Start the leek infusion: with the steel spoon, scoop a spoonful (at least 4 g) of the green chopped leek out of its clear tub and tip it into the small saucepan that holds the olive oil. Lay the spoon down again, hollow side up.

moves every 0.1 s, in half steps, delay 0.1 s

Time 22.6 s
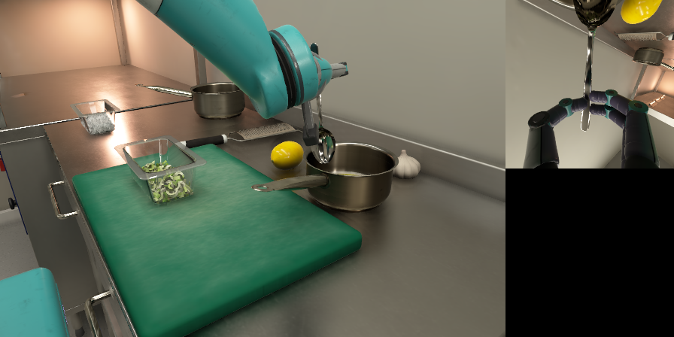C524 R520529391529521594406526523001t500490608i510506609m490505609e454480315

R497500500486452501500
R497500502483450498500
R492502503484452495500
R491502505484454495500
R488502504480456493500
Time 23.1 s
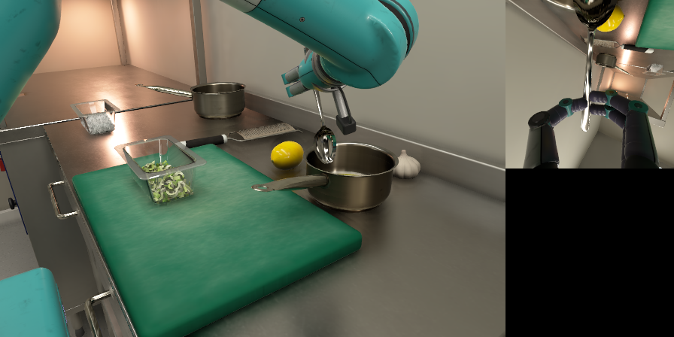C524 R519529391487534593406527477001t500490608i510506609m490505609e467489317

R486504505478456491500
R485502507477460490500
R485502509477462487500
R477504513474466482500
R474508515472472476500
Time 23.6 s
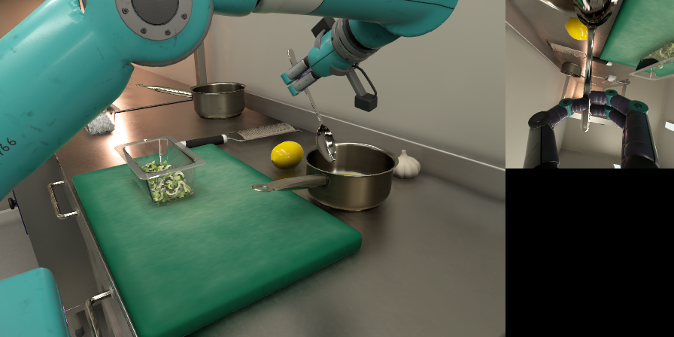C524 R514530392457554572426525438001t500491608i510506609m490505609e478503325

R471510515471476469500
R468514514470480468500
R467516510470484465500
R469518506471486462500
R471522502474488460500
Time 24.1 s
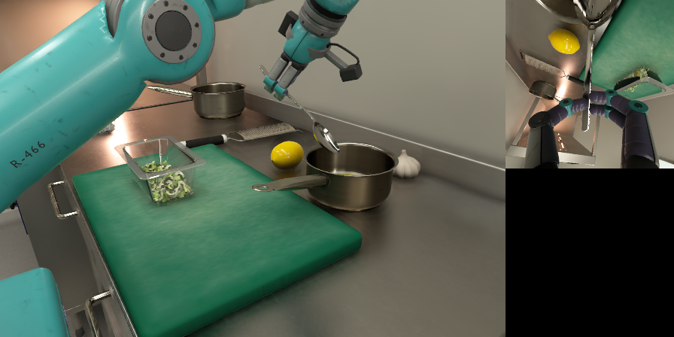C524 R506535396464582544448521417000t500491608i510506609m490505608e474505335

R474526502475488458500
R474528500477486457500
R475530497479486456500
R472530494480484457500
R470526490481480459500
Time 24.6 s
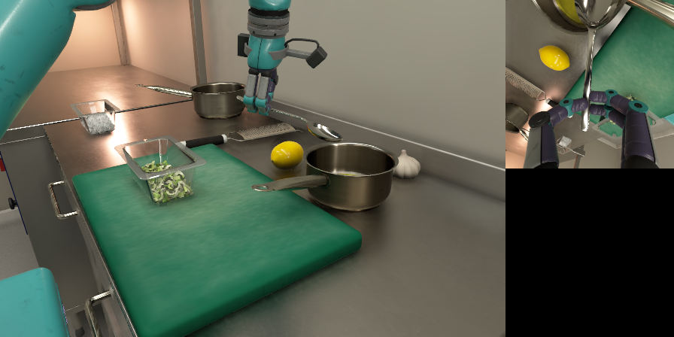C524 R500543395496598520467518407000t500491608i510506609m490505608e456490336

R467520483483476465500
R462512474488470471500
R459508461490464477500
R456506453491458479500
R458506449494454482500
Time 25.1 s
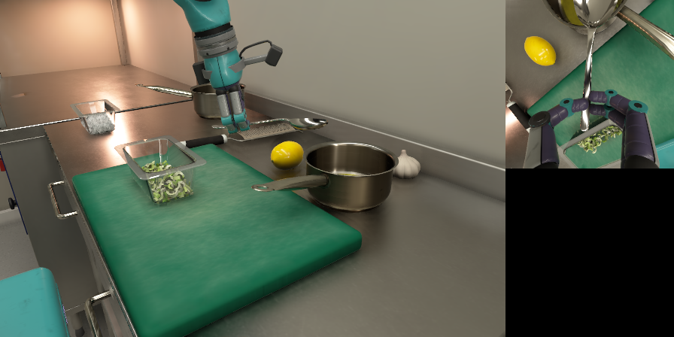C524 R490548389523597510498511401000t500491607i510506609m490505608e441480329

R461504447495454486500
R465502448497452490500
R471502452497452492500
R480500455496452495500
R489500460496452501500
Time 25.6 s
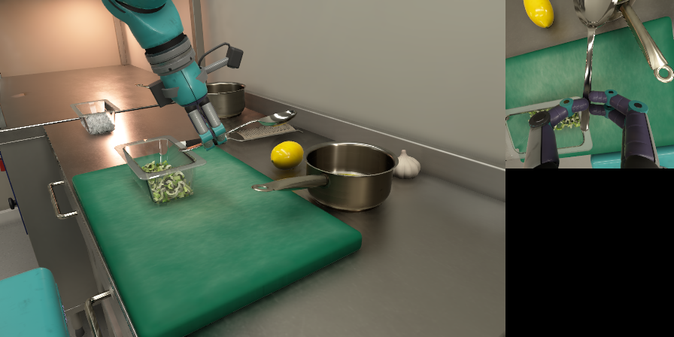C524 R480549375530593520543505410000t500491607i510506609m490505608e430473313

R496498462494452502500
R499496463492450503500
R502496463491450505500
R503496465489452506500
R505494464488452504500
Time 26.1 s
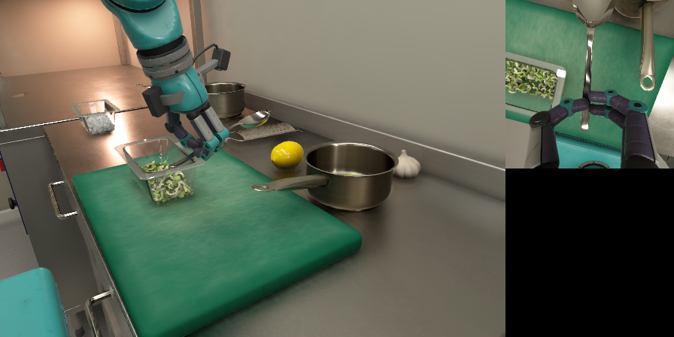C524 R479548365517595526579503439000t500492607i510505609m490505608e426472305

R508494464487450503500
R509494463487450503500
R509496460488452501500
R508496458488452501500
R509496455489452499500
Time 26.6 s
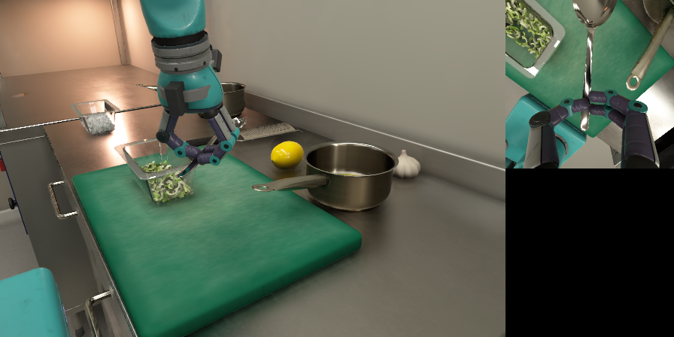C524 R480547354503598520598501480000t500492607i510505609m490505608e428472305

R509498453492456499500
R507506450494460499500
R506536445497464500500
R504566444497468500500
R504578456499478498500
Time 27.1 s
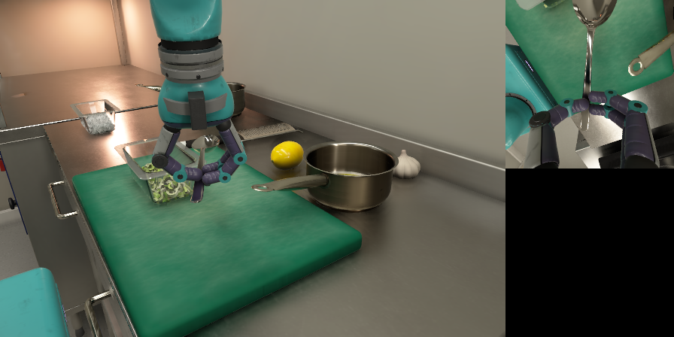C524 R482550340497599514598500521000t500492607i510505609m490505608e428472304

R503578475500488500500
R500570490
R500558497
R500538500
R500522500
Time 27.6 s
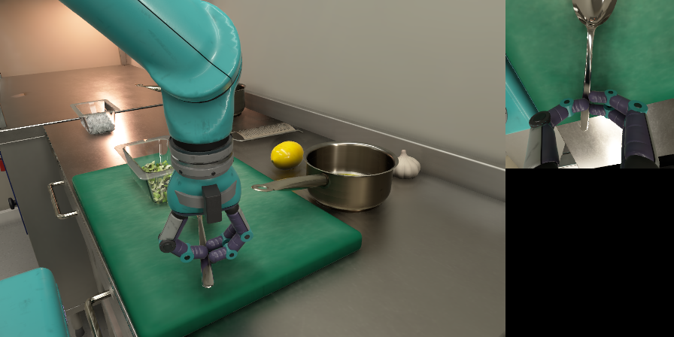C524 R482570334495599513595501531000t500492607i510505609m490505608e437473307

R500512500
R500506500
hold
hold
Rt500501500i500499500m500499500
